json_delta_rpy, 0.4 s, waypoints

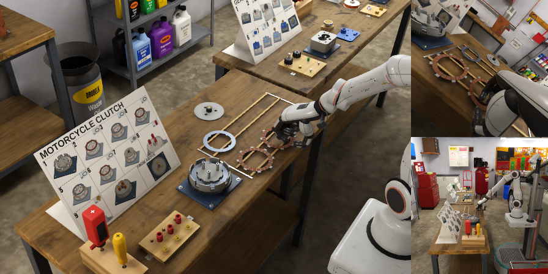R 508 -167 6, 0 0 -100, 100 7 0, 8, tips 24 45 154, 25 89 156, 9 61 105, -14 57 93, -31 56 84. Base. Camera -9 1026 1108, 46 -61 -65, -80 -61 0

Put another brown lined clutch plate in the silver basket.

{"arm": {"position": {"x": -0.5, "y": -0.1, "z": -0.9}, "rotation": {"roll": -0.1, "pitch": -0.4, "yaw": 0.0}, "grip": 0.02, "thumb": {"thumb_x": 0.0, "thumb_y": 4.1, "thumb_z": 0.1}, "index": {"index_x": 0.3, "index_y": -6.3, "index_z": 0.8}, "middle": {"middle_x": -0.1, "middle_y": 0.1, "middle_z": 0.3}, "ring": {"ring_x": 0.3, "ring_y": -0.4, "ring_z": -0.4}, "little": {"little_x": 0.3, "little_y": 0.1, "little_z": 0.0}}, "base": {"forward": -0.1, "left": -0.3, "turn_left": 0.0}}
